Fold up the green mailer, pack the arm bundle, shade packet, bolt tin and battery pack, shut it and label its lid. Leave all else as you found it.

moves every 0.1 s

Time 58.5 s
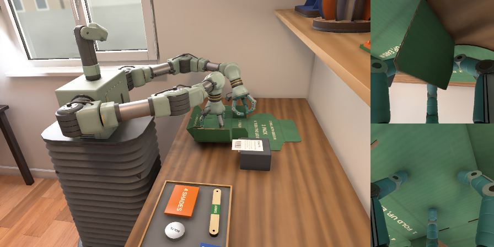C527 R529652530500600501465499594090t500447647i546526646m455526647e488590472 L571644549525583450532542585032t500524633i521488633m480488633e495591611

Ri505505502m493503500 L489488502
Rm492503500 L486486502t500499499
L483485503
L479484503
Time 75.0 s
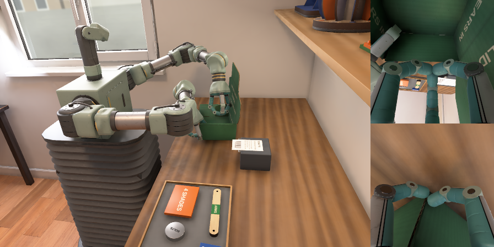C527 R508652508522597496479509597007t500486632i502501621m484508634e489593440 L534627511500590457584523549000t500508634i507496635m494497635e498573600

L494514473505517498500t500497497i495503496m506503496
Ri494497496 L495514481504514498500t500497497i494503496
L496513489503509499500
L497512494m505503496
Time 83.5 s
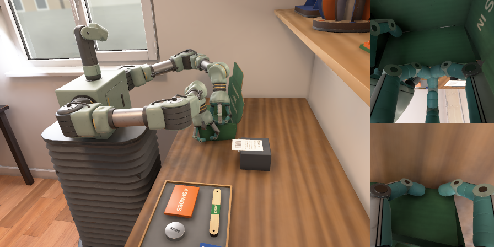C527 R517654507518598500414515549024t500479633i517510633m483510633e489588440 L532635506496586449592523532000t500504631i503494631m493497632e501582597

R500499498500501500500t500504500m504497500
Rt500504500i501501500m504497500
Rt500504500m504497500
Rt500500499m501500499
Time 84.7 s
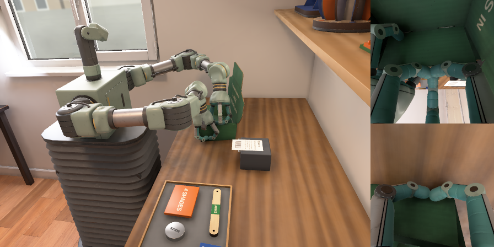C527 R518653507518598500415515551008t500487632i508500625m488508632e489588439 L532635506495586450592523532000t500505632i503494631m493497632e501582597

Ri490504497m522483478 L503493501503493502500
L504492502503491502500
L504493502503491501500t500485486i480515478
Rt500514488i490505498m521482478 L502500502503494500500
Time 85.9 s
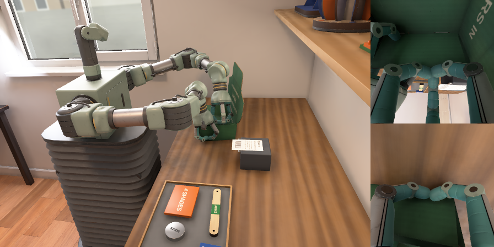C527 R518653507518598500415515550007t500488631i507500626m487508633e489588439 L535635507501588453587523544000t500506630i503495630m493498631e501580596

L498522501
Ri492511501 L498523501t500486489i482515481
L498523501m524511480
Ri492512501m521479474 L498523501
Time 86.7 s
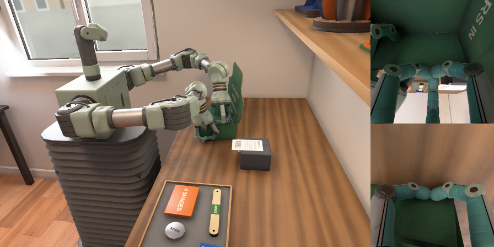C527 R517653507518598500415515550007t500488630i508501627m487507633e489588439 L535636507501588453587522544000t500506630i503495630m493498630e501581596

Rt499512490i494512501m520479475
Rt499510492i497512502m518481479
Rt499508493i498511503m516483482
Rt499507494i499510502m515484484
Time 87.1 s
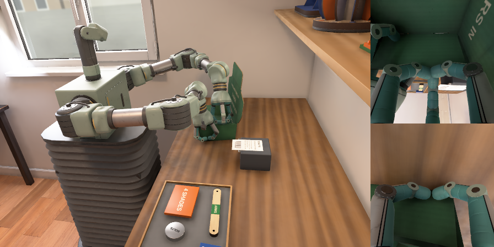C527 R517653507518598500415515550009t500488631i510504630m487507633e489588439 L535636507501588453587522544000t500505630i503494630m493498631e501581596

Rt499506495m514486485
R500499500t499506496m514487486
R500498500t499505496m513488487
Rt499505497i497506500
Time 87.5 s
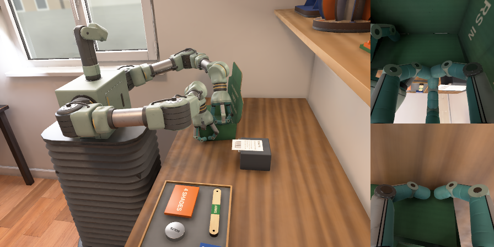C527 R517654507518598500415515550011t500488630i511506630m487507633e489588439 L535636507501588453587522544000t500505630i503494630m493498631e501581596

Rm513488488
Rt499504498
hold
Rm513489488
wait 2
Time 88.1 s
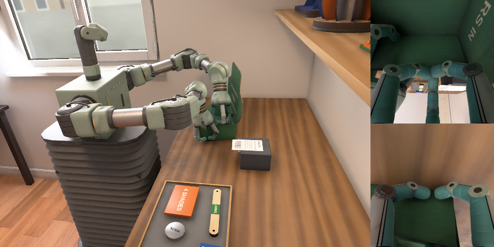C527 R517654507518598500415515550011t500488631i511506630m486507633e489588440 L535636507501588453587523544000t500505630i503494630m493498631e501581596

Ri497505499 L498512500t500488491i483514484m522511483e501502498
L498503500t500489493i485513487m520510486
L498498506t500491494i487512489m519509488
Rt500504497i495497496m513493491 L499497513t500491494i488511490m517508489
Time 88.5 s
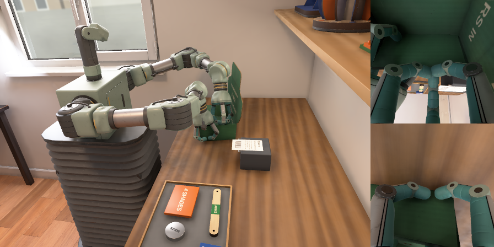C527 R518654507518598500415515550011t500488630i511507630m486507633e489588440 L535636508499589455586523544000t500506632i503496632m493499632e501579596

L498506519497500500500t500491494i488510490
Rt500502499i499499498m510495494 L497513518494500500500t500491494i489509490m516506489
Rm510494493 L496514510
Rt500503498i498501499m511493492 L498507500497500500500t500492493m515506489
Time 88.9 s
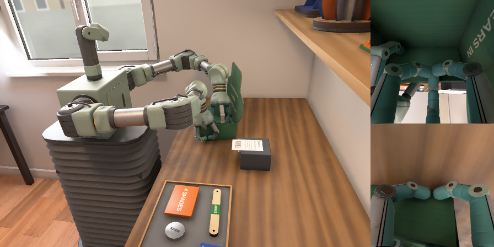C527 R518653507518598500415515550010t500488631i511505629m487507633e489587439 L534640514499586450586526543000t500507633i503496632m493499633e498583603

R498499496t500504497i497500498m512492491 L498502492i489508490
R497499492500501500500i496500498 L498501487500502500500t500492494
R496499487500503500500 L497501482501504500500t500493495i492507493m513504492
R495499482500505500500i497502499m511493492 L496501478501505500500t500498498i498504497m507501496
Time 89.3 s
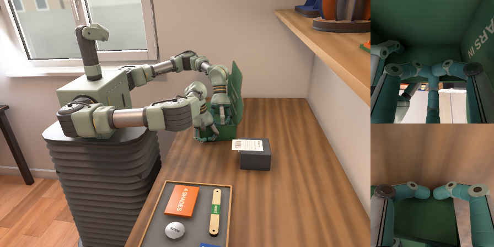C527 R517653504518598500416515552010t500487631i511505629m487507633e488587437 L534640510498586449588526540000t500507633i504496632m493499633e500584601

R494498480500506500500t500503498i498502500m510493493 L495500475500506500500t500499498i499503498m506500497
R494498479500506500500i499503501m509494493 L495500474500506500500t500499498i499503498m505500497
R494498479500506500500 L495500474500506500500
R494499480500506500500i498500498m511495492 L495500474501506500500i498503498
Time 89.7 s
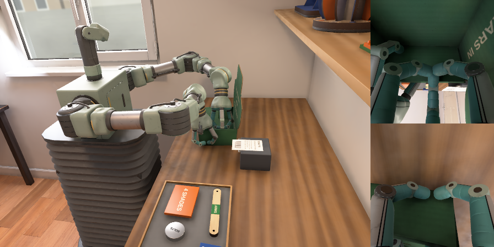C527 R515653496518598498420515558011t500487631i511505629m487507633e487587431 L533640501494586449590526534000t500509632i505496632m493498633e503584594

R494499480500506500500t500504498i497499498m512494492 L494500475501506500500t500498499
R494498481500506500500t500504497i496498497m513493491 L495500475500506500500
R495498484500505500500i496499497 L495500480500505500500i498503498
R497498488500503500500 L496500485
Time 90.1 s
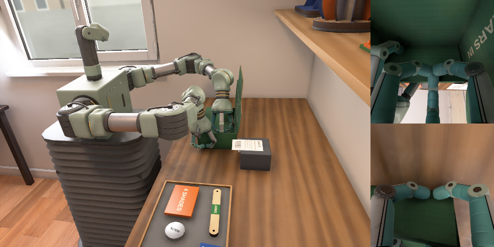C527 R514653490517598497425515564010t500487631i511504629m487507633e485587425 L532640493491586450592526528000t500509633i506497633m493498633e505584586

R498499494i496500498 L497500491501502500500m504500498
Li499502498
Lt500499499
Lm504500497
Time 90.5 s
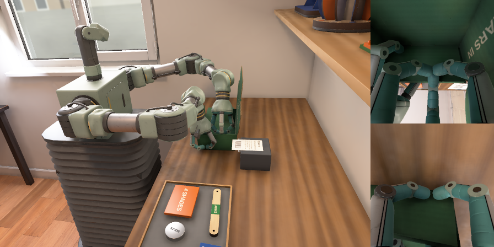C527 R514654489517598497425515565010t500487631i510504628m487507633e485587424 L531640492490586450593526527000t500509632i506496632m493498633e506584584

hold
Rt500503498i498501499m510494494 L498498500t500499499m503500498
R499498501t500501499i499500500m503498498 L497488507t500505500i504499500m497497499
R500498501500499500500t500499500i501500500m499500500 L495477516500499500500t500515502i515493501m486490501
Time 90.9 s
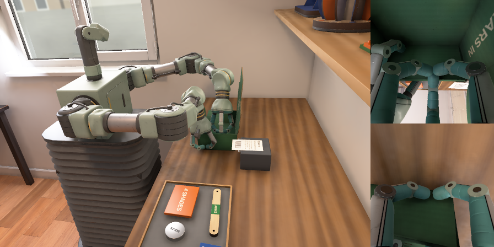C527 R514653489517598497425515564010t500487631i510504629m486507634e485587424 L531638493490586450593526527003t500511632i508496632m492497632e506584585

R499498501t500498500i502501500m498501500 L492468529499494504500t500521500i522489501m480487500
Rt500496500i503502500m498502499 L488467540499488509500t500518500m482489500
R498496500t500495500i504503500m497502499 L486469547499483512500i511493500m489493500
R499493500t500486501i512508502m489507498 L485472550499482514500t500503500i504497500m496497500
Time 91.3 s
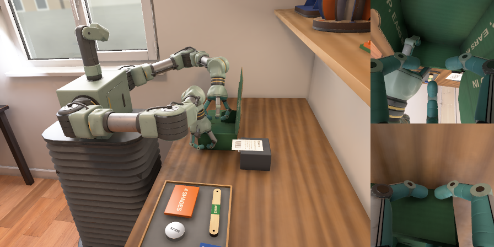C527 R514653489517598497424515564018t500482631i514506629m483509633e485587424 L527627508489584447584536540046t500531633i527486633m473485633e500579598

R499486499t500482505i519512510m483510505 L484477551499482514500
R499478498t500482510i517511512m482511510 L483480552499482514500t500499500i499500500
R498466498t500486511i513509511 L482483553499482514500e469499545
R498457497t500492507i507505506 L482486553499482514500i499500500
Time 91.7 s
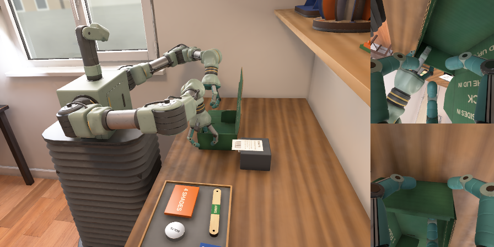C527 R514644489517598497424515564062t500461641i532518641m465520642e484582424 L521620527487581443565550556046t500531633i527485633m473484633e489579616

R497452494t500497503i504503503m499501502 L481490554499483514500t500499500i499500500m501501500
R498453492500501500500 L481495554499483514500
R502459498501507502500 L482503554499483514500
R509467509502513504500 L484511551499482514500
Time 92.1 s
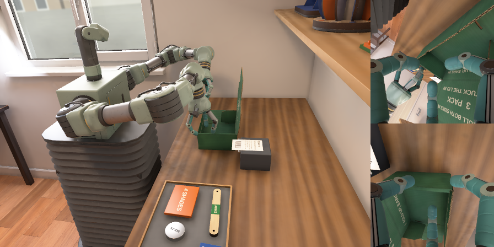C527 R514628488516599497427514567065t500460643i535520643m464521643e482571422 L514619546487577438542561567044t500530633i526485633m474485633e475582631

R519482525503518506500t500499500 L487524544499482514500
R527498537503519506500 L492535534500483513500
R530519539503520506500 L496538520500486511500
R527536535503520505500 L499535509500489509500
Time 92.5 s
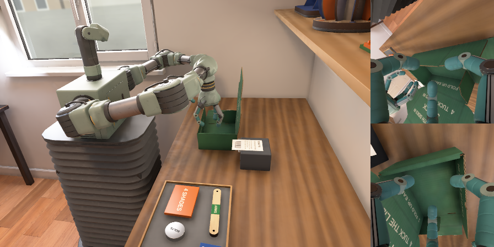C527 R523629501507600497445506583065t500460643i535520643m464521643e486572437 L511631558488574434517567572044t500530633i526485633m474485633e464588640

R521548526503520505500 L500524501500493505500
R514552518503518505500 L500513499500497502500
R508547511502514504500 L499506498
R504539506502508502500 L499505499
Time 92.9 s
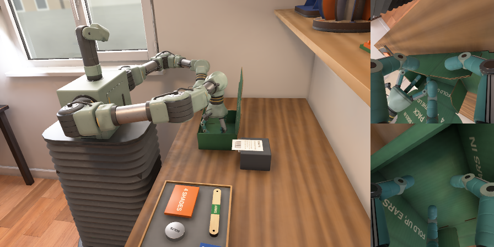C527 R529647508500600499464501593065t500459643i535520643m464521643e489585448 L512637558488574434512568573044t500530633i526485633m474485633e463591640

R501529503501504500500 L500505499
R500522501 L502505499
R499516500 L510502497
R499515499 L519500495
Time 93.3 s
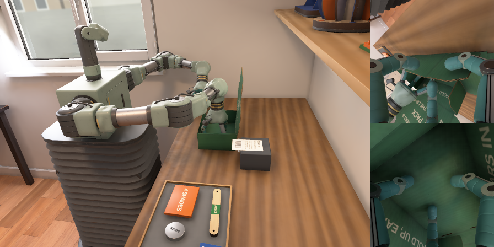C527 R529653508501600500466500594066t500459643i536520642m465520643e490591449 L514639558488574434512568573044t500530633i526485633m474485633e464591639

R499516499 L527498491e525495483
Ri500501502 L529498487e525493482
Rm499500501 L526498481e525494481
Rt500500501 L521499477
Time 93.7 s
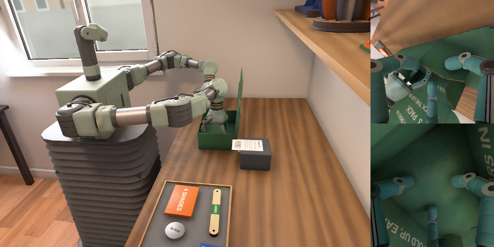C527 R529653508501600500466500594066t500459642i536520642m465520642e490591450 L523638553488574434512567573044t500530633i526485633m474485633e473589634

Ri500502503 L516498473
Rm499500502 L510498470t500501500i498500500m501500499
Rt500500502 L503498468t500498499i495502498m505502498
L496499469m505503498
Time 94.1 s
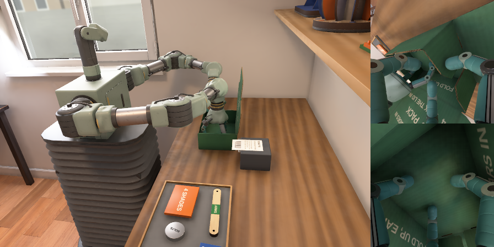C527 R529653508501600500466500594066t500459643i536520642m465520642e490591450 L527638543488574434512567573041t500531632i524486632m476486631e480589628

Ri500503503 L490499472i496502498
Ri500503503m498500502 L486499475t500500501i503498501m497498501
L484499481499504496500
Rt500500501 L483498487498509492500
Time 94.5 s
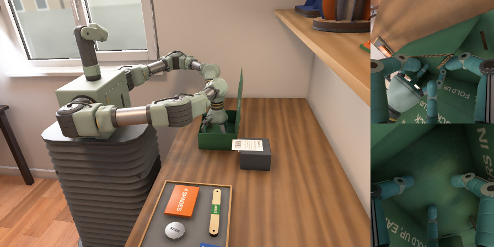C527 R529653508501600500466500594066t500459643i536520642m465520643e490591450 L522638534488574434516567572042t500530633i525486632m475486632e482589625

Ri500503503 L482498492498512489500i502499501m498499501
L482498494498513489500
Ri500504503 L487499496498509492500
Lt500500499
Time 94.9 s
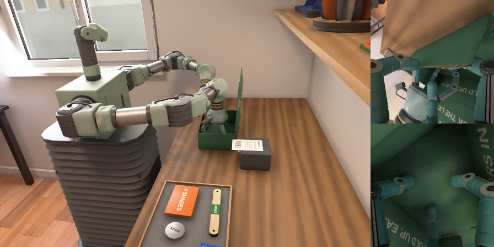C527 R529653508501600500466500594065t500459643i536520643m465520643e490591450 L516637532489574434534566567044t500530633i526485632m474485632e481589627

L498499499
Ri500504504m497501502 Lt500499499
Ri500505504
hold
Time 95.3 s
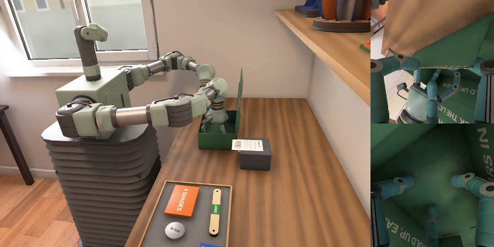C527 R529653508500600500466500594065t500459643i535520643m465520643e490591450 L516637532488574433534566567044t500530633i526485632m474485632e481589627

hold
L501500499
L502500499
Ri501506503
hold
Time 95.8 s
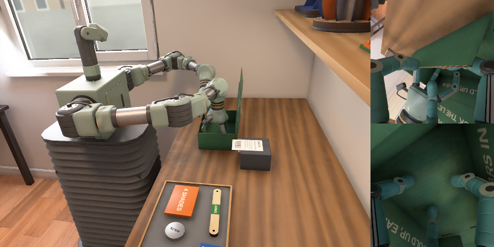C527 R529653508500600500466500594065t500459643i535520643m465520643e490591450 L517637532489574433534566567043t500530632i526485632m474485632e481589627

hold
Rt500501501 L510498503501496505500
L521496507502491509500
Rt500501500i501507502 L528495512503488512500
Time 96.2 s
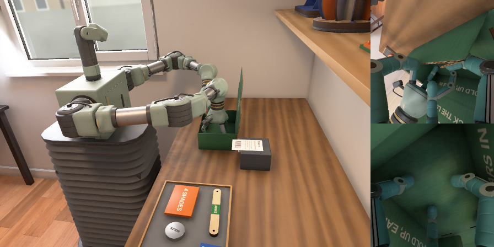C527 R529653508500600500465500594065t500459643i535520643m465520643e490591450 L520637533488574433528567569043t500530632i526485632m474485632e482589626

Rm496502501 L527494517503489511500
L520491522502492507500
Rm496501502 L515488527502496503500
L513486533505499500500
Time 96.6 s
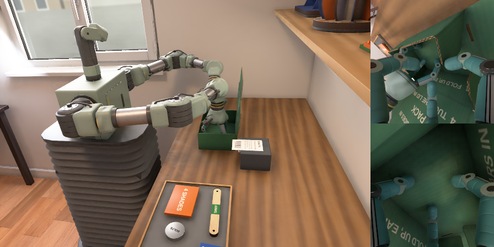C527 R529653508500600500466500594066t500460643i535520643m465521643e490591450 L527634541487574434513567573043t500530632i526485632m474485632e482588626

L516488539510500498500
Ri501507503 L519496546513500497500
L522507552515500497500e498487500
L523517555515500497500
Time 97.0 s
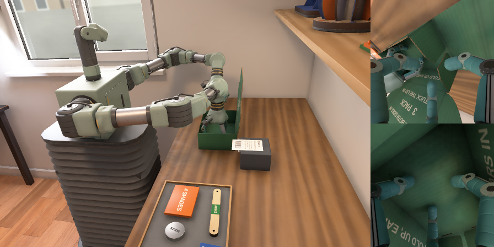C527 R529653508500600501466500594066t500460643i535520643m465521643e490591450 L534633558490583445515556581043t500530632i526485632m474485632e480583627

Ri502507503 L522523554515500497500
L520529550515500497500
L517532544515500497500
L513533532515500497500
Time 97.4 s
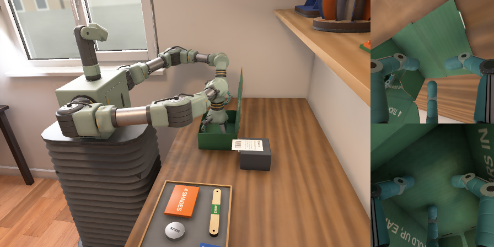C527 R529653508500600501466500594066t500460643i535520643m465521643e490591450 L541643577492592461516540590043t500530632i526485632m474485632e481583627

Rm495501502 L509530521515500497500
L505525510515500497500
Rm495500502 L502520504514500497500
Rt500501500 L501516499510500498500
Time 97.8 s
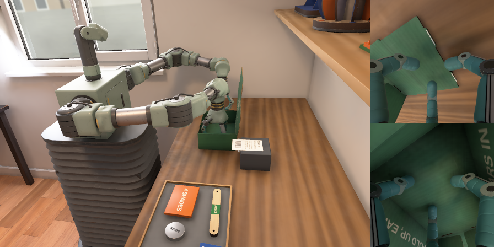C527 R529653508500600501466500594066t500460643i535520643m465521643e490591450 L543653583495597478517522596043t500530632i526485632m474485632e483584625

L500513497
L499508495
Ri502507504 L498504493t500501501
Rt500502501i502508504 L498504492t500501502
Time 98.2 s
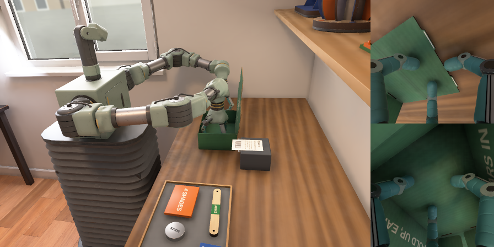C527 R529653508500600501465499594066t500459643i535520643m465521643e490591450 L543655583497598483517517597043t500529631i526485632m474485632e484584624

L498503493498501501500t500501503
Ri503508504 L498502494492501502500t500501503
L498501495486500503500
L499500496482500504500t500499503
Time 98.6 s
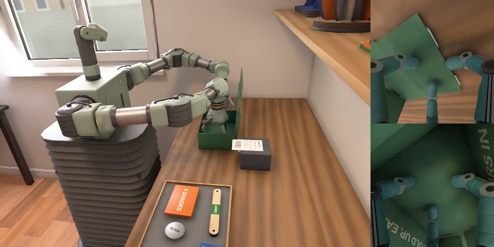C527 R529653508500600500465500594065t500459643i535520643m465520643e490591450 L543654581496597477517524596045t500532632i526485632m474485632e483585624

Rt500502500i503508503 L499500497482500505500
L499501497483501505500t500497502
Rm495501502 L499500497484501504500t500496501
Ri504508503 L499497497483501504500t500495500
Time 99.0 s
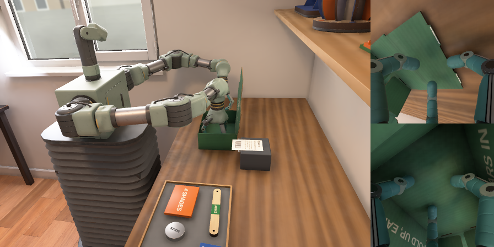C527 R529653508500600500465500594065t500460643i535520643m465520643e490591450 L543652581493592461516540590046t500534635i526485632m474485632e482588626

L499494496482500504500t500494499
L498488494482500504500t500493498
L498482491484501504500t500492497
Ri504509503 L496475485488501503500t500491497
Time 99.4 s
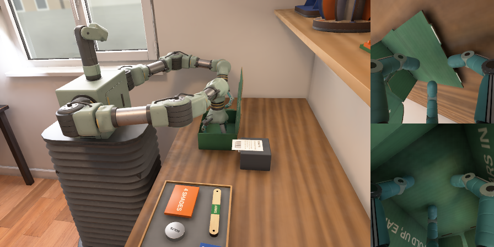C527 R529653508500600500466500594065t500460643i536520643m465520643e490591450 L543648582490583445514556582047t500536635i526485632m474485632e481590627

Rm494501502 L495470477t500489496
L493470468498501500500t500488496
Rm493501502 L492477463502501500500e504487495
Rt500502500 L493494467506501499500t500495502
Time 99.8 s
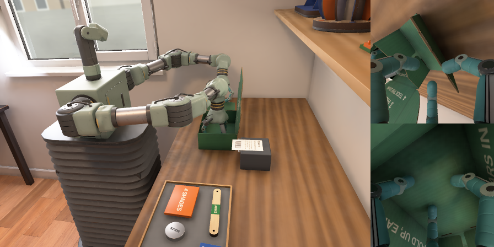C527 R529653508500600501465499594065t500460643i536520643m465521643e490591449 L542638574490582443514558580039t500523627i526485632m474485632e481586627

L495510476509500499500t500501504
Rt500501500i504509503 L496525483510500499500t500505506
L497533486508500499500t500507506
L497531489505500499500t500506503
